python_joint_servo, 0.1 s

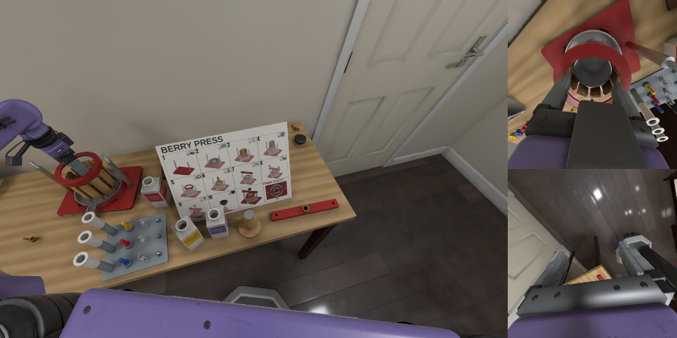R joints 147 68 29 53 -31 -118 -71, 451 -670 353, 0 0 -100, -100 6 0, 94. L joints 97 76 70 60 -53 -95 -13, 473 648 167, 0 0 -100, -41 -91 0, 79. Torso joints 796. Base. Head 6 54. Camera 123 7 722, 58 6 -81, 10 -100 0
right.servo_j([2.559, 1.185, 0.504, 0.931, -0.548, -2.061, -1.240])
right.gripper.move(0.094)
left.servo_j([1.696, 1.329, 1.217, 1.045, -0.929, -1.661, -0.229])
left.gripper.move(0.079)
torso.move(0.796)
base.move(0.000, 0.000, 0.000)
head.move(0.098, 0.948)

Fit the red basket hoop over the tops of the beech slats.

right.servo_j([2.558, 1.184, 0.504, 0.930, -0.548, -2.061, -1.241])
left.servo_j([1.696, 1.334, 1.216, 1.052, -0.932, -1.658, -0.228])
left.gripper.move(0.082)
